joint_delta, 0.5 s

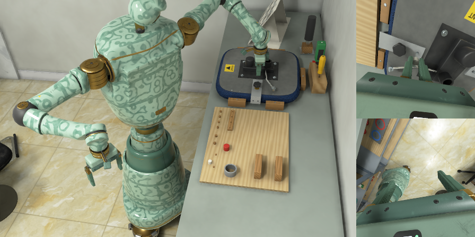R joints 93 87 -91 123 120 -104 68, 358 -407 202, -1 0 -100, 0 -100 0, 110. L joints 70 114 -92 114 109 -72 -115, 225 571 134, 1 0 -100, -72 69 0, 16. Torso joints 335. Base. Camera 1371 -777 1367, -61 44 -66, 62 78 -6

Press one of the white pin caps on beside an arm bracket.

R501500501501501498502500 L502491468488475533487485 B500500500
